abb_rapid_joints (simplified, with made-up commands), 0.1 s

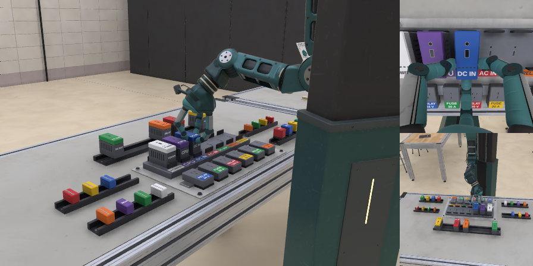R joints -32 -12 110 36 -67 112, 310 209 883, 17 9 -98, 1 -100 -9, 30, tips 0 -25 151, 23 13 151, -16 9 150. Torso joints 811. Base. Camera -704 554 1245, 89 -32 -31, -33 -94 2
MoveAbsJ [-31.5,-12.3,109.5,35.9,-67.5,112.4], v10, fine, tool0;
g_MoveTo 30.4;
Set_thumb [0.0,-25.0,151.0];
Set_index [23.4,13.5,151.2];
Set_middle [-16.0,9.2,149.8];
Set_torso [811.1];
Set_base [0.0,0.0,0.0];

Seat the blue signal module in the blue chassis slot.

MoveAbsJ [-31.4,-11.2,106.9,36.2,-67.4,111.8], v150, fine, tool0;
g_MoveTo 15.9;
Set_thumb [1.0,12.8,126.3];
Set_index [-20.6,-15.5,109.5];
Set_middle [20.0,-10.3,120.3];
